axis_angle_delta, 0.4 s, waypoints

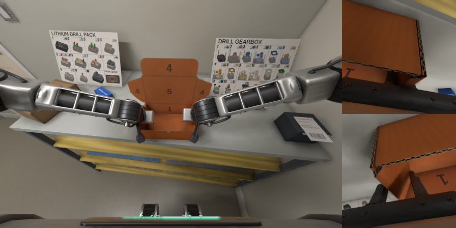R 439 -101 905, 53 -2 -85, 4 100 0, 46. L 446 124 883, 50 0 -87, 2 100 1, 10. Base. Head 0 50. Camera 116 0 1320, 64 0 -77, 0 -100 0

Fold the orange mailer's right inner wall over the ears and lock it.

right position: 0.1 -0.6 -2.0; rotation: -0.87 0.03 -0.48 3.3; gripper: 1.4
left position: 0.1 0.1 -0.4; rotation: 0.58 -0.75 0.31 1.3; gripper: 0.9
head: 0.0 -0.1
